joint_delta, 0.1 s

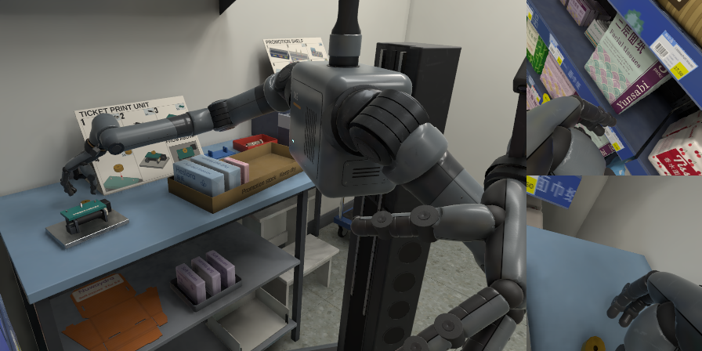R joints 43 51 -42 73 42 -57 41, 723 -367 58, -1 -1 -100, 98 -21 -1, 49, tips 17 14 124, 26 79 125, 6 79 124, -13 40 66. L joints -40 23 92 129 -94 86 -102, 226 536 348, 87 -28 -40, -11 -91 41, 96, tips 17 13 122, 29 -106 123, 6 -107 125, -18 -107 121. Torso joints 658. Camera 367 745 542, -18 -90 -39, -98 19 0

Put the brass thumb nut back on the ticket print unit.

R500500500500499500502495t500505500i500495500m500496501r500500500
